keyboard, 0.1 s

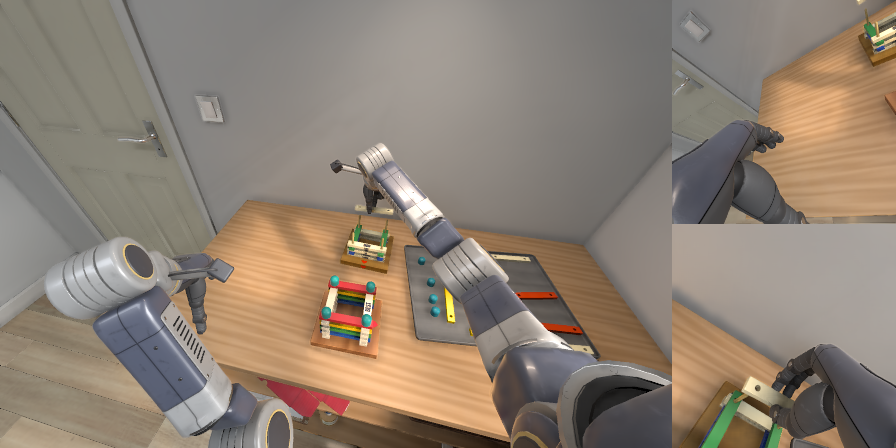R 109 474 658, 0 100 0, 29 0 96, 13, tips 15 33 124, 25 59 126, 6 61 125, -10 42 56, -22 42 51. L -242 423 288, 0 100 0, 13 0 -99, 96, tips 15 12 123, 21 -106 124, 4 -106 125, -13 -107 122, -28 -104 102. Base. Camera 626, 0 64 77, 100 0 0

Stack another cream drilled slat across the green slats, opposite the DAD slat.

R> f1 e1 x13
